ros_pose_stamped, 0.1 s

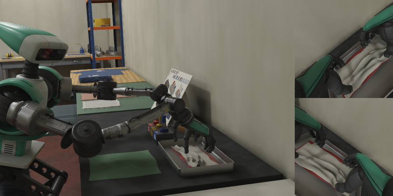R 714 -126 65, -5 13 -99, 97 26 -2, 66, tips 15 6 124, 21 87 126, 4 88 125, -12 88 121, -27 87 110. L 690 15 65, -2 -15 -99, -100 3 1, 67, tips 15 -6 125, 21 -88 125, 4 -89 125, -13 -89 122, -27 -89 109. Base. Camera 499 -1446 526, 3 98 -19, 100 -4 -5
right_pose: {position: {x: 0.7140, y: -0.1258, z: 0.0650}, orientation: {x: -0.608, y: -0.791, z: -0.035, w: 0.059}}
right_gripper: {position: 0.0661}
right_thumb: {thumb_x: 0.0153, thumb_y: 0.0062, thumb_z: 0.1244}
right_index: {index_x: 0.0211, index_y: 0.0870, index_z: 0.1255}
right_middle: {middle_x: 0.0037, middle_y: 0.0875, middle_z: 0.1253}
right_ring: {ring_x: -0.0124, ring_y: 0.0880, ring_z: 0.1213}
right_little: {little_x: -0.0271, little_y: 0.0868, little_z: 0.1099}
left_pose: {position: {x: 0.6904, y: 0.0145, z: 0.0649}, orientation: {x: 0.693, y: -0.717, z: 0.049, w: 0.059}}
left_gripper: {position: 0.0674}
left_thumb: {thumb_x: 0.0150, thumb_y: -0.0058, thumb_z: 0.1247}
left_index: {index_x: 0.0209, index_y: -0.0879, index_z: 0.1254}
left_middle: {middle_x: 0.0044, middle_y: -0.0885, middle_z: 0.1253}
left_ring: {ring_x: -0.0125, ring_y: -0.0888, ring_z: 0.1215}
left_little: {little_x: -0.0272, little_y: -0.0892, little_z: 0.1092}
base: {forward: 0.0000, left: 0.0000, turn_left: 0.000}

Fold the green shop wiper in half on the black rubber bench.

right_pose: {position: {x: 0.7112, y: -0.1256, z: 0.0655}, orientation: {x: -0.607, y: -0.791, z: -0.035, w: 0.059}}
right_gripper: {position: 0.0734}
right_thumb: {thumb_x: 0.0153, thumb_y: 0.0012, thumb_z: 0.1244}
right_index: {index_x: 0.0211, index_y: 0.0930, index_z: 0.1255}
right_middle: {middle_x: 0.0037, middle_y: 0.0925, middle_z: 0.1253}
right_ring: {ring_x: -0.0124, ring_y: 0.0930, ring_z: 0.1213}
right_little: {little_x: -0.0271, little_y: 0.0939, little_z: 0.1079}
left_pose: {position: {x: 0.6876, y: 0.0147, z: 0.0663}, orientation: {x: 0.693, y: -0.717, z: 0.049, w: 0.059}}
left_gripper: {position: 0.0756}
left_thumb: {thumb_x: 0.0150, thumb_y: 0.0002, thumb_z: 0.1247}
left_index: {index_x: 0.0209, index_y: -0.0939, index_z: 0.1254}
left_middle: {middle_x: 0.0044, middle_y: -0.0935, middle_z: 0.1253}
left_ring: {ring_x: -0.0125, ring_y: -0.0948, ring_z: 0.1215}
left_little: {little_x: -0.0272, little_y: -0.0952, little_z: 0.1072}
base: {forward: -0.0002, left: 0.0001, turn_left: 0.000}
